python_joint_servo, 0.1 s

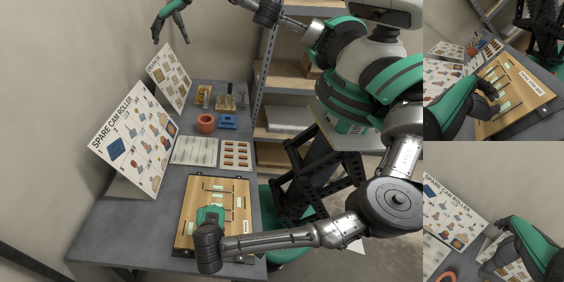R joints 106 24 -77 55 -107 82 -150, 656 -159 432, -3 1 -100, 100 0 -3, 96, tips 15 -12 123, 21 106 124, 4 106 125, -13 107 122, -28 104 102. L joints 60 54 -67 53 118 -85 -106, 481 378 68, 1 -7 -100, 10 99 -6, 12, tips 15 -34 124, 23 -60 125, 6 -60 125, -10 -41 62, -21 -39 56. Torso joints 363. Base. Camera 506 624 657, -1 -73 -68, -100 -1 3
right.servo_j([1.852, 0.419, -1.350, 0.955, -1.869, 1.433, -2.619])
right.gripper.move(0.096)
right.move_thumb(0.015, -0.012, 0.123)
right.move_index(0.021, 0.106, 0.124)
right.move_middle(0.004, 0.106, 0.125)
right.move_ring(-0.013, 0.107, 0.122)
right.move_little(-0.028, 0.104, 0.102)
left.servo_j([1.045, 0.950, -1.161, 0.926, 2.055, -1.488, -1.857])
left.gripper.move(0.012)
left.move_thumb(0.015, -0.034, 0.124)
left.move_index(0.023, -0.060, 0.125)
left.move_middle(0.006, -0.060, 0.125)
left.move_ring(-0.010, -0.041, 0.062)
left.move_little(-0.021, -0.039, 0.056)
torso.move(0.363)
base.move(0.000, 0.000, 0.000)

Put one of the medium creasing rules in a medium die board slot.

right.servo_j([1.850, 0.420, -1.351, 0.957, -1.870, 1.431, -2.618])
left.servo_j([1.025, 1.017, -1.193, 1.152, 2.083, -1.302, -1.637])
left.move_thumb(0.015, -0.033, 0.124)
left.move_index(0.023, -0.061, 0.125)
left.move_middle(0.007, -0.061, 0.125)
left.move_ring(-0.010, -0.041, 0.063)
left.move_little(-0.021, -0.039, 0.058)
torso.move(0.364)
